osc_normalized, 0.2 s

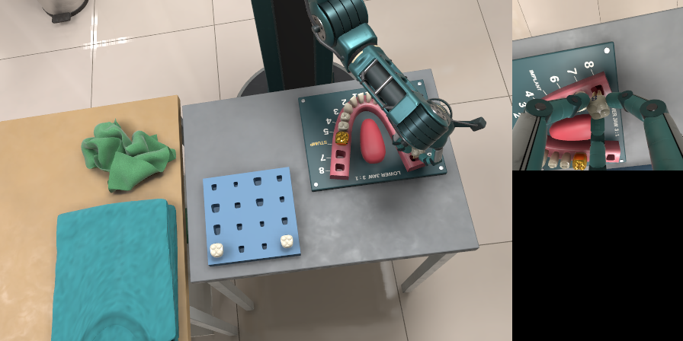R 423 278 89, 0 0 -100, 84 -54 0, 24, tips 0 -20 152, 18 10 152, -17 10 152. Base. Camera 868 64 1110, -36 -13 -92, -3 99 -12

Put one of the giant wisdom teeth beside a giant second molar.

[0.000, 0.000, 0.000, 0.000, 0.000, 0.000, 0.88, 0.000, 0.000, 0.000, 0.000, 0.000, 0.000, 0.000, 0.000, 0.000, 0.000, 0.000, 0.000]
